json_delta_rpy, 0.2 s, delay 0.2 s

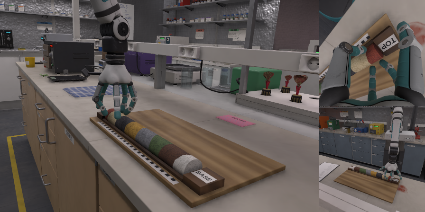R 574 18 51, -1 -3 -100, 97 -23 0, 48, tips 0 -35 145, 90 -29 145, 17 25 146, -17 27 145, -112 -36 130. Camera 138 -648 275, 66 70 -25, 73 -68 4

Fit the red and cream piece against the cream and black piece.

{"arm": {"position": {"x": -25.6, "y": -0.3, "z": 30.8}, "rotation": {"roll": 0.3, "pitch": -0.2, "yaw": 0.0}, "grip": 0.53, "thumb": {"thumb_x": 0.0, "thumb_y": -6.9, "thumb_z": -0.3}, "index": {"index_x": 6.1, "index_y": -1.7, "index_z": -4.6}, "middle": {"middle_x": 4.6, "middle_y": 5.5, "middle_z": 0.1}, "ring": {"ring_x": -5.1, "ring_y": 6.3, "ring_z": 0.5}, "little": {"little_x": -0.5, "little_y": -1.1, "little_z": -0.2}}}
